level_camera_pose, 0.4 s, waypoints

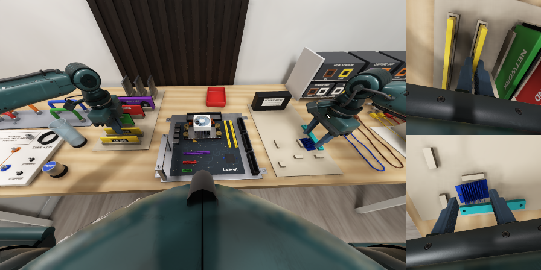R 399 380 308, 0 100 0, -15 0 99, 51. L -319 386 351, 0 100 -1, -2 1 100, 6. Base. Head 0 50. Camera 427, 0 77 64, 100 0 0
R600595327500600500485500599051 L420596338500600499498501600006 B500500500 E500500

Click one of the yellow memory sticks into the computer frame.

L430585338500600501512499599000
